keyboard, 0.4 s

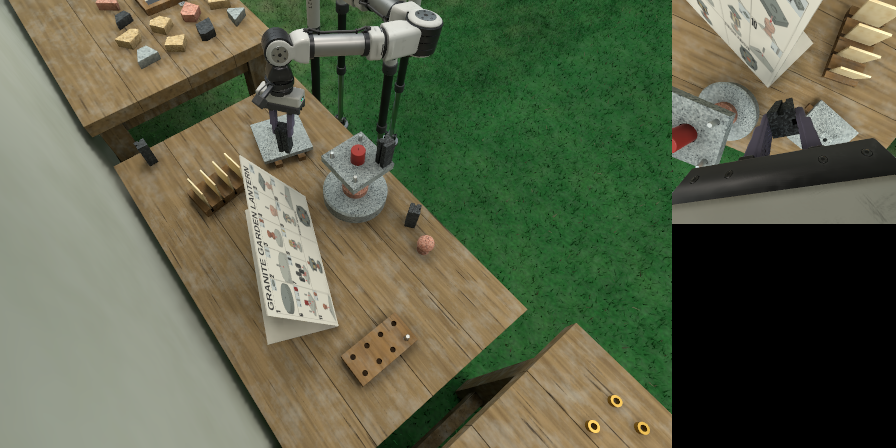R -142 792 696, -5 98 -21, -96 0 27, 32. Base. Camera 1042, 0 89 46, 100 0 0

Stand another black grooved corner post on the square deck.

> d23 r17 s16 e16 x32
